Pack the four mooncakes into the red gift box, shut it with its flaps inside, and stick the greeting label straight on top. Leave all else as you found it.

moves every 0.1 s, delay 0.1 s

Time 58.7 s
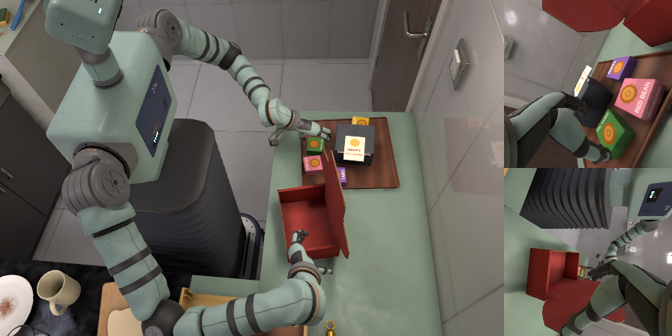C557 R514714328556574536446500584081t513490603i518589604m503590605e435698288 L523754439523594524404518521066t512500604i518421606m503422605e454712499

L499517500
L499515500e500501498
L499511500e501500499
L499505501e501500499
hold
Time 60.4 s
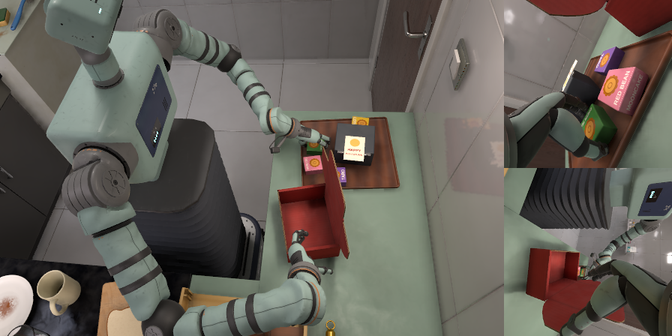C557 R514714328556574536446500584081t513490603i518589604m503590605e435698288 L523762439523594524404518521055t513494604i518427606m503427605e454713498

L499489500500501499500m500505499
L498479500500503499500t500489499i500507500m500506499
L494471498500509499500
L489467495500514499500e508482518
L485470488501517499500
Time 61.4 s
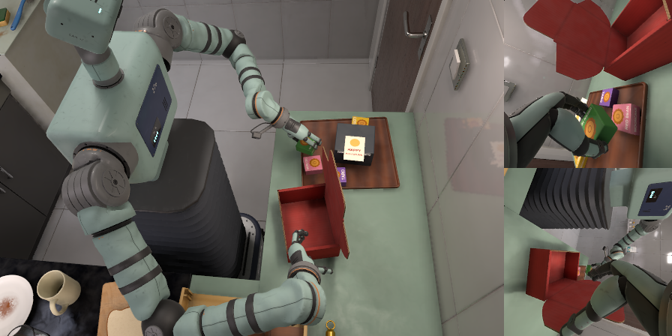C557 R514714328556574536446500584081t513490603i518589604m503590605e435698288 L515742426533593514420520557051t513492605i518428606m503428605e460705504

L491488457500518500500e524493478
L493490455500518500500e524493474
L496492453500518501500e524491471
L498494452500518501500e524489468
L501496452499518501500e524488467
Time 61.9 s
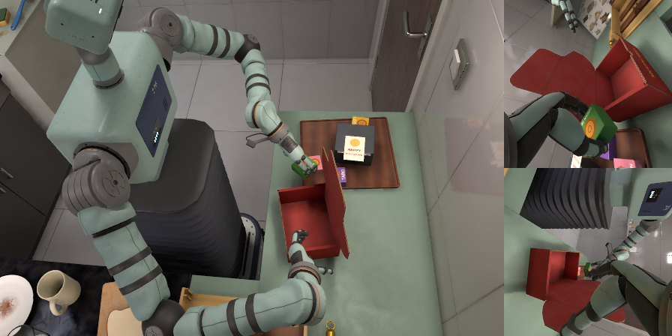C557 R514714328556574536446500584081t513490603i518589604m503590605e435698288 L512737398536593502447519583051t513492605i518428606m503428605e475700488

L503499452499519501500
L505503452499519501500
L506505454499518501500
L506506457500517502500
L506505462500516502500
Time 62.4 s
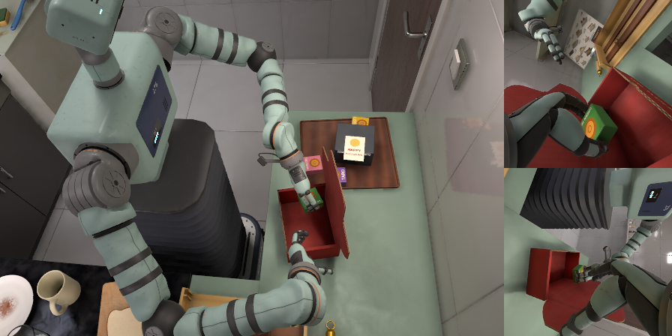C557 R514714328556574536446500584081t513490603i518589604m503590605e435698288 L514738374534594491476518595051t513492605i518428606m503428605e484694473

L505502471499512501500
L503499481499508500500t499489499
L501498492499504500500
L500498499
hold
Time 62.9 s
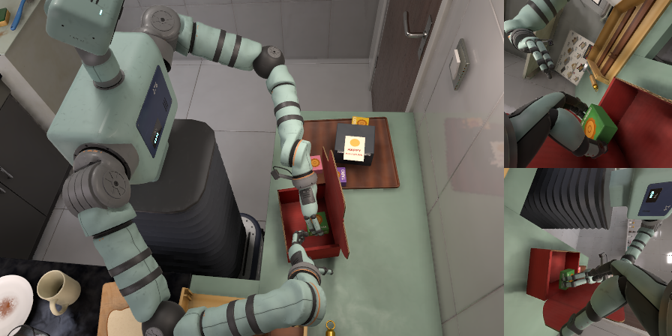C557 R514714328556574536446500584081t513490603i518589604m503590605e434698288 L517740359529594484495518598051t512492604i518428606m503428605e490686459

hold
L501508501
L504518500
L506528499
L507535500
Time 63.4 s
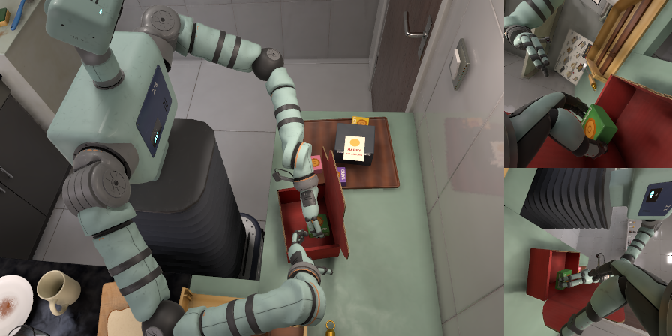C557 R514714328556574536446500584081t513490603i518589604m503590605e434698288 L518744359529594484495518598051t512492604i518428606m503428605e489688458

L504534501
L501527501
L500518501
L499511501
L498505501
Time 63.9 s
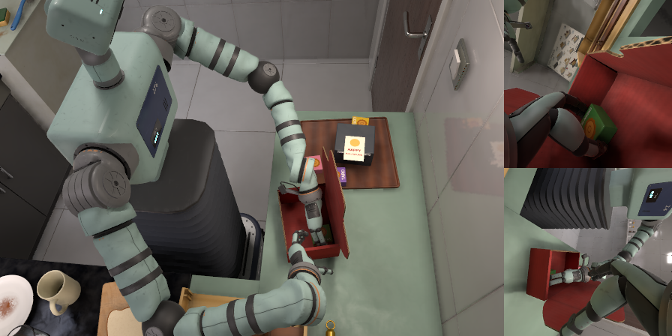C557 R514714328556574536446500584081t513490603i518589604m503590605e434698288 L521761359529594484495519598051t512492604i518428606m503428605e485693452

hold
hold
hold
L499498501t502490500
hold
hold
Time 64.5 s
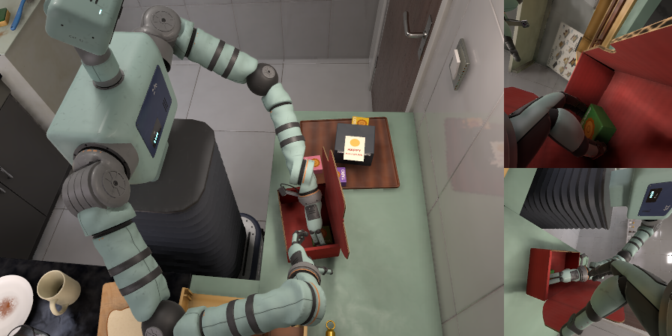C557 R514714328556574536446500584081t513490603i518589604m503590605e435698288 L521762359529594484494518598051t511491604i518428606m503428605e485694451

hold
Lt501494500i500504500m500503500
Lt500499500i500501500m500501500
Lt500501500i500499500m500499500
Lt500501500i500498500m500498500
Lt500502500i500498500m500498500
Lt500503500i500497500m500497500
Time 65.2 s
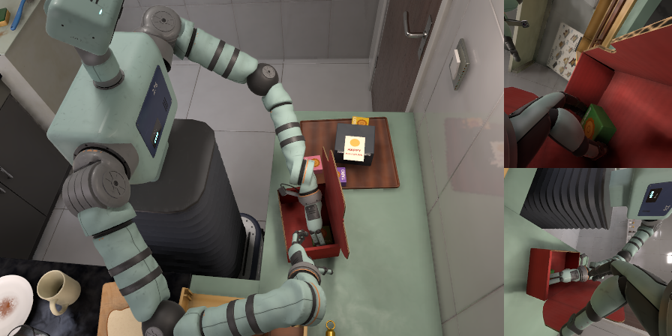C557 R514714328556574536446500584081t513490603i518589604m503590605e435698288 L521762359529594484494518598055t511494605i518426606m503426605e485694451

Lt501507500i500495500m500495500
Lt501506500m500496500
Lt501504500i500498500
hold
L499495501t501500500
L499486501
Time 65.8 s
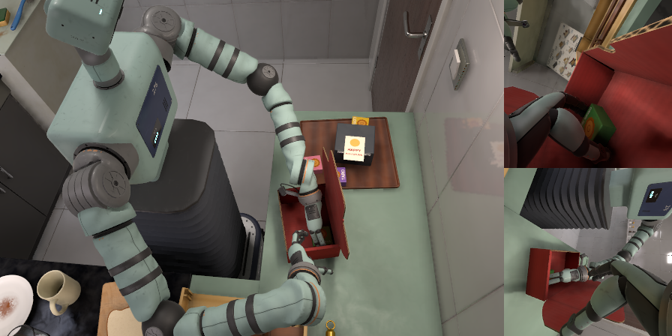C557 R514714328556574536446500584081t513490603i518589604m503590605e434698288 L521762359529594484495518598066t512500605i518421606m503422605e485694451

L499476502
L498468503
L496464509
L492461519
L490460529
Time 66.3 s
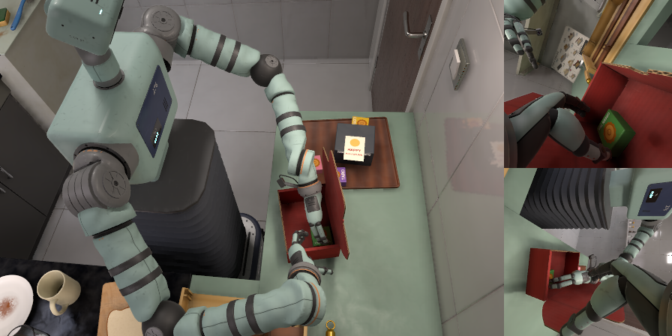C557 R514714328556574536446500584081t513490603i518589604m503590605e435698288 L520747361530594484494518598066t513500605i518422606m503421605e489688461

L490461536
L491464540
L493466543
L496467544
L501469545
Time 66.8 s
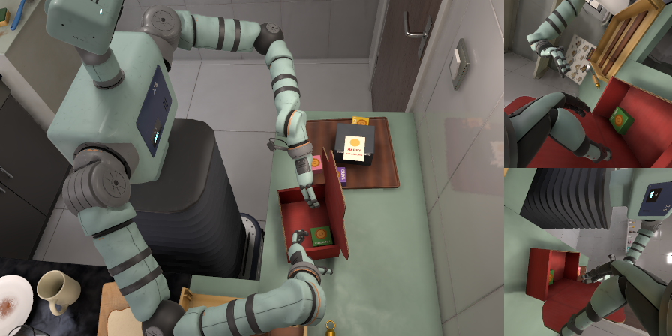C557 R514714328556574536446500584081t513490603i518589604m503590605e434698288 L515728381530594484494519598066t513500605i518422606m503421605e489677485

L506471545
L513472545501501500500
L521476542503501500500
L529484537504501501500
L535495528505502501500
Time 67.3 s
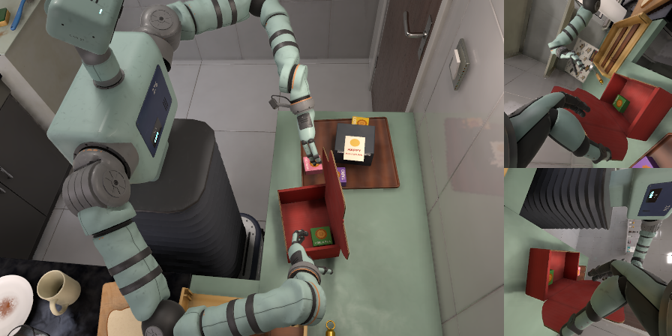C557 R514714328556574536446500584081t513490603i518589604m503590605e434698288 L520714403530594485496517598066t513500605i518422606m503421605e486662501

L536511515506503500500
L531527504507503500500
L522540496506503500500
L512547490505503500500
L503549489505502500500
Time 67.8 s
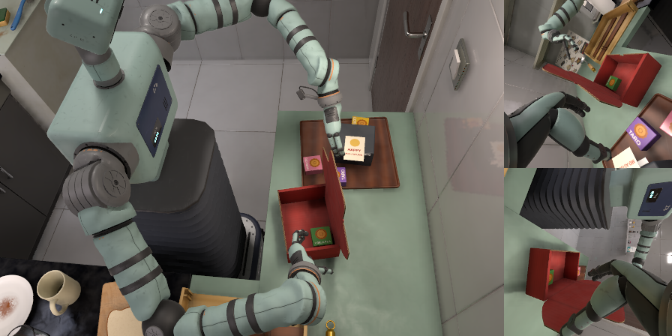C557 R514714328556574536446500584081t513490603i518589604m503590605e435698288 L537724411528596493501507600066t513500605i518422606m503421605e488664496

L498543490504501499500
L496532493503501499500
L496520496
L497508498
hold
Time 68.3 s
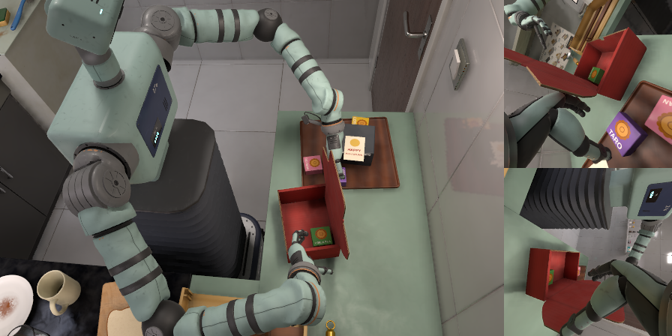C557 R514714328556574536446500584081t513490603i518589604m503590605e434698288 L537745406527596499504500600066t513500605i518422606m503421605e489676486

hold
L499506502
L500514503
L500520504e497512495
L500524506
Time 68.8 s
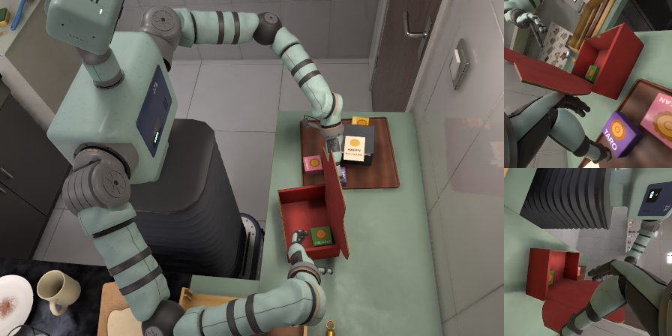C557 R514714328556574536446500584081t513490603i518589604m503590605e434698288 L537748406528596499504500600066t513500605i518422606m503421605e489679485

L499522504
L499520503
L499516502
L499511501
L498505500
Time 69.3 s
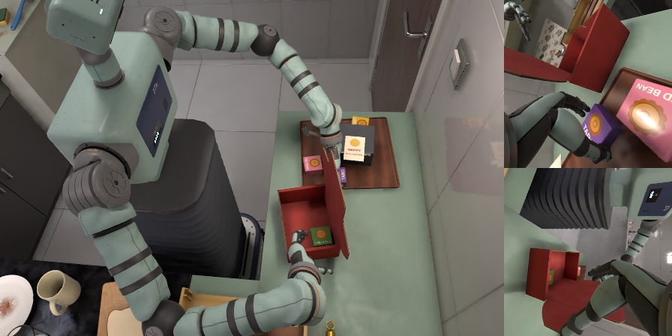C557 R514714328556574536446500584081t513490603i518589604m503590605e434698288 L538761408527596499504500600066t513500605i518422606m503421605e486687482

hold
L499499501
hold
L499498501500501500500t500498500i500501500m500503500
Lt500496500i500504500m500505500
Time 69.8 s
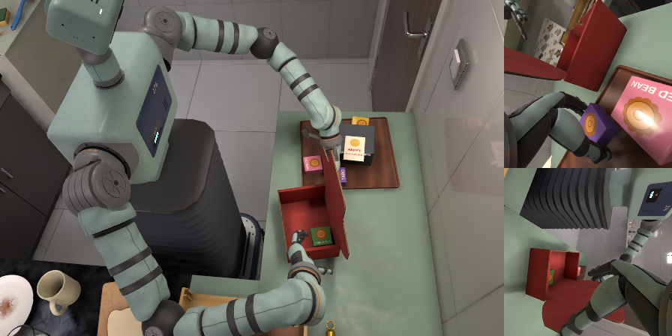C557 R514714328556574536446500584081t513490603i518589604m503590605e434698288 L537762408528596499504500600066t513500605i518421606m503421605e486688482

Lt500496500
Lt500496500i500504500m500505500
Lt500496500i500504500m500505500
Lt500496500i500504500m500505500
Lt500496500i500499500m500505500
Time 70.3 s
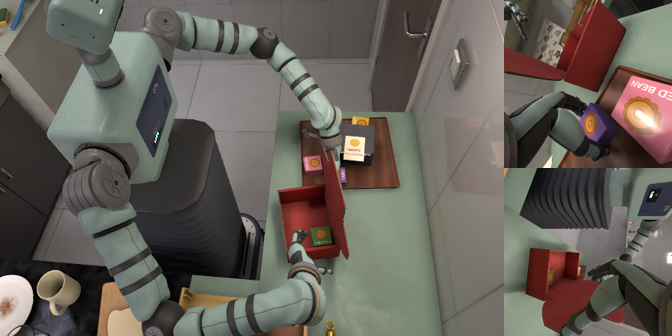C557 R514714328556574536446500584081t513490603i518589604m503590605e434698288 L537762408527596499504500600055t513495605i518425606m503429605e486688482

Lt500498500i500501500m500501500
Lt500494500i500504500m501501499
Lt500490500i500507500m501503499
L500497501t500490500
L501490499499499500500t500490499i500508500m500506499
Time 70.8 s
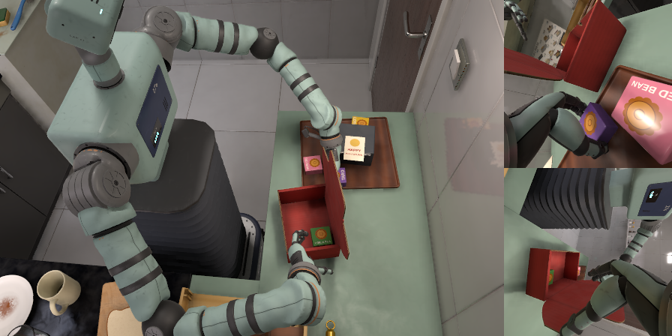C557 R514714328556574536446500584081t513490603i518589604m503590605e434698288 L538762408527596499504500600052t513492605i518426605m504428605e486688482

L504482496498497500500t500492499i500508500m500507499
L512476485496496500500t500491499m500508499
L522472474494496500500
L527469470494496500500
L528467470495496500500
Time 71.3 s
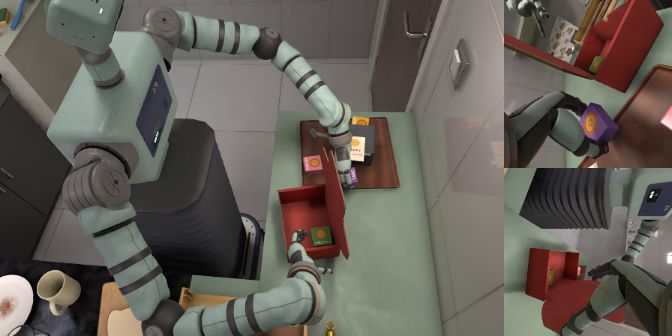C557 R514714328556574536446500584081t513490603i518589604m503590605e434698288 L546751400527596494498507600051t513492605i518429606m504429605e488685478

L528463475495496499500
L524458482495496499500
L514455495496497500500e508478497
R499498502 L503453507496498499500e508474517
L488456518497499499500
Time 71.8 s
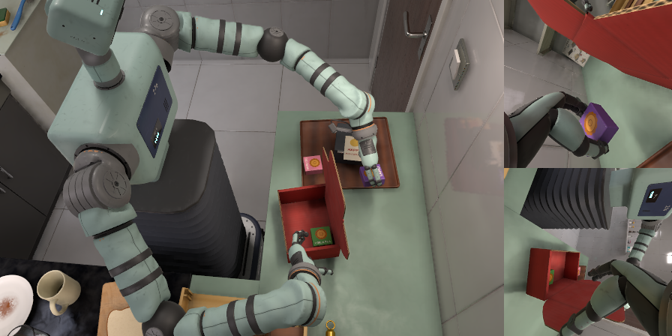C557 R514714328556574536446500584081t513490603i518589604m503590605e434698288 L558728391529595487492516598051t513493604i518429606m504429605e494674470

L474461525498500500500
L464468527
L458473525
L453478521
L451481518501501501500e488474533
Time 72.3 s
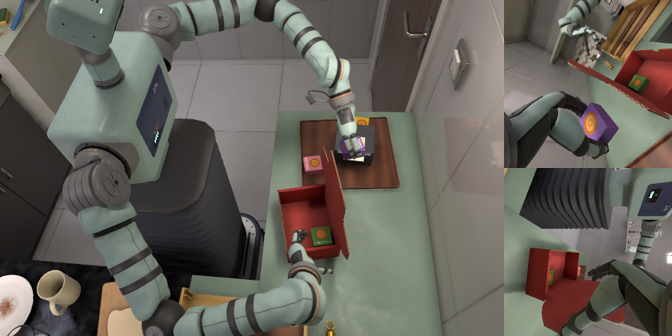C557 R514714328556574536446500584081t513490603i518589604m503590605e434698288 L541712402530594485491518598051t513493604i518429606m504429605e491662490

L449483514
L447486508502501501500
L445490502503501501500
L445493495503501501500
L448498486503500501500
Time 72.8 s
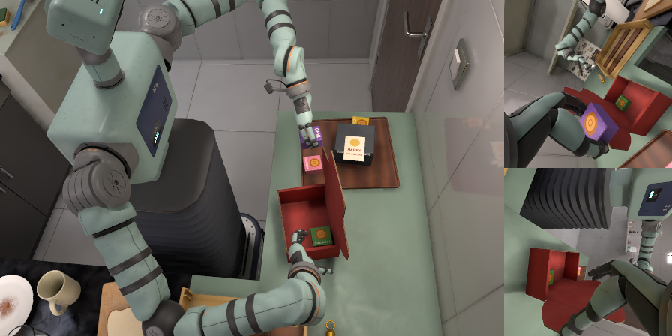C557 R514714328556574536446500584081t513490603i518589604m503590605e435698288 L514705405529595488492515599051t513493604i518429606m504429605e485651503

L453504477504500501500
L464513468504500500500
L478523462504500501500
L495531463504499501500
L509535467504499500500
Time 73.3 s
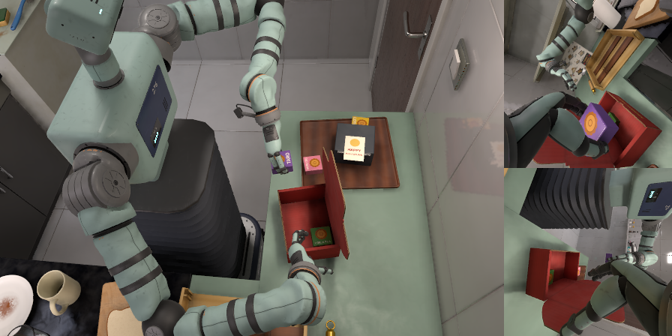C557 R514714328556574536446500584081t513490603i518589604m503590605e435698288 L496713389528596496491507599051t513493604i518429606m504429605e492659489

L520537474503499500500
L526538480502500500500
L530537486502500499500
L530534491
L525525495501499500500t499489500i500504500m500505500
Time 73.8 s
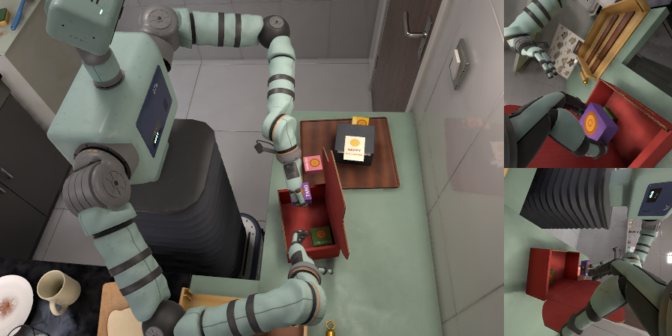C557 R514714328556574536446500584081t513490603i518589604m503590605e435698288 L511735377527596502490501600051t513493604i518429606m504429605e494673470

L518516498
L509508500
hold
hold
L499498502500500499500
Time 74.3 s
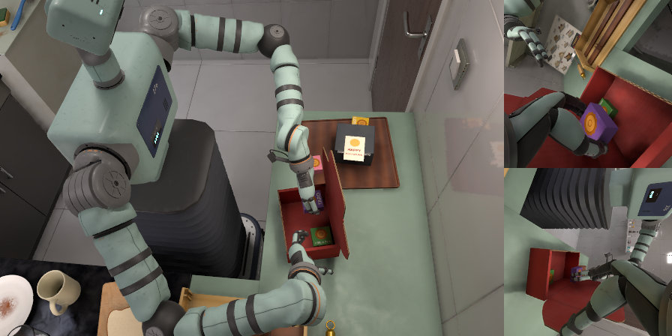C557 R514714328556574536446500584081t513490603i518589604m503590605e435698288 L516740376527596503489500599051t513492605i518429606m504429606e494675467

hold
hold
L501507502
L503517503
L505528504
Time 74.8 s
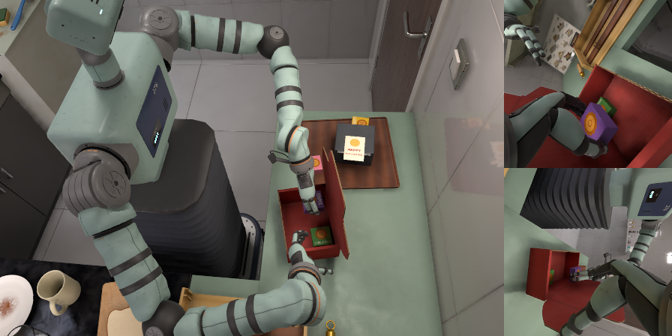C557 R514714328556574536446500584081t513490603i518589604m503590605e435698288 L516743376527596503489500599051t513492605i518429606m504429606e494676467

L506535505
L504533504
L501527503
L499519501t501489499m500506499
L499511501
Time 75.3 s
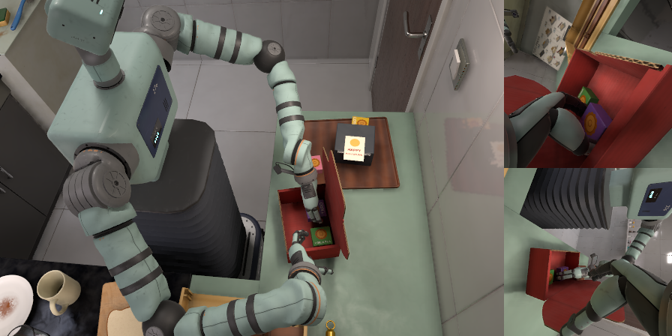C557 R514714328556574536446500584081t513490603i518589604m503590605e435698288 L519761378527596503489500599051t513492605i518429606m504429606e489687464

L499504501
L499500501
hold
hold
Lt500495500i500502500m500503500
Lt499500500i500501500m500501500
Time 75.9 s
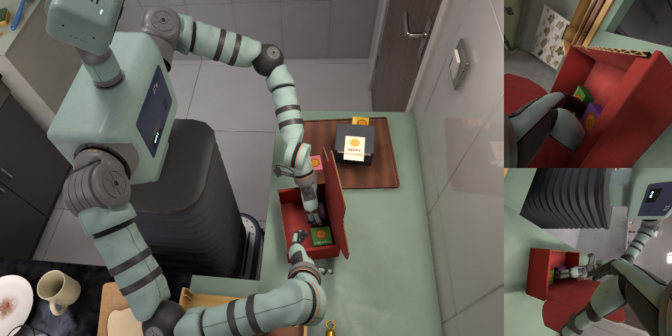C557 R514714328556574536446500584081t513490603i518589604m503590605e435698288 L519762378528596503489500599051t513492605i518429606m503429606e489688463

Lt500501500i500499500m500499500
Lt500501500i500498500m500498500
Lt500502500i500497500m500497500
Lt500503500i500497500m500497500
Lt500506500i500495500m500494500
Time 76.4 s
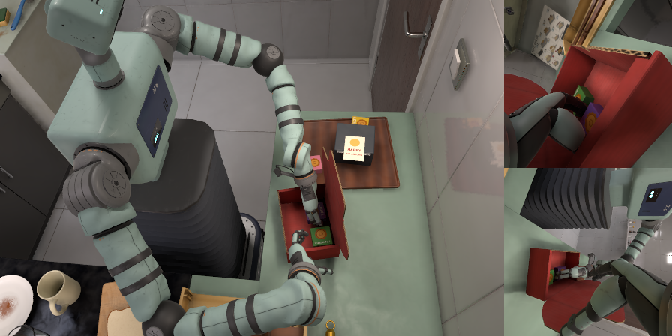C557 R514714328556574536446500584081t513490603i518589604m503590605e435698288 L519762378528596503489500599057t513495605i518426606m503426606e489688463

hold
hold
hold
L499493501
L499484501
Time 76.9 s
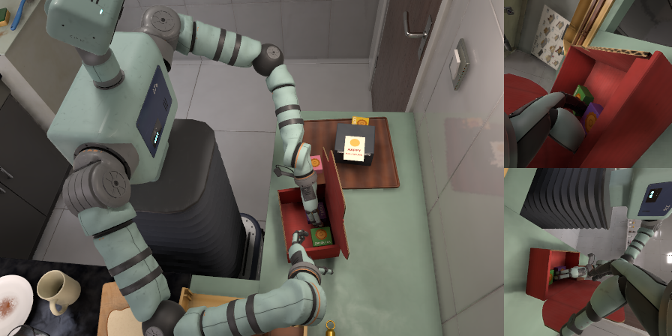C557 R514714328556574536446500584081t513490603i518589604m503590605e435698288 L519762378528596503489500599066t513500605i518422606m503421606e489688463

L499472502
L499462502
L497456505500498499500
L494452511499495498500e507475518
L491457523499492497500
